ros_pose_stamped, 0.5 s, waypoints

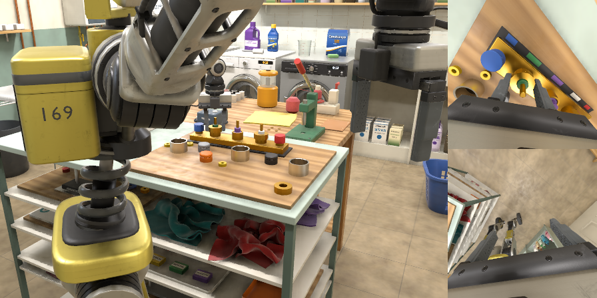R 341 -317 314, 0 0 -100, 0 -100 0, 110. L 388 568 68, 0 0 -100, 95 -30 0, 46. Base. Camera -26 -730 482, 31 89 -34, 95 -33 0
right_pose: {position: {x: 0.3414, y: -0.3166, z: 0.3142}, orientation: {x: 1.000, y: 0.000, z: 0.000, w: 0.000}}
right_gripper: {position: 0.1100}
left_pose: {position: {x: 0.3880, y: 0.5680, z: 0.0680}, orientation: {x: 0.807, y: 0.591, z: 0.001, w: 0.001}}
left_gripper: {position: 0.0458}
base: {forward: 0.0000, left: 0.0000, turn_left: 0.000}

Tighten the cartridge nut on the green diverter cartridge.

right_pose: {position: {x: 0.3415, y: -0.3166, z: 0.3142}, orientation: {x: 1.000, y: 0.000, z: 0.000, w: 0.000}}
left_pose: {position: {x: 0.3879, y: 0.5681, z: 0.0680}, orientation: {x: 0.997, y: 0.076, z: 0.000, w: 0.001}}
left_gripper: {position: 0.0356}
base: {forward: -0.0002, left: 0.0001, turn_left: 0.000}
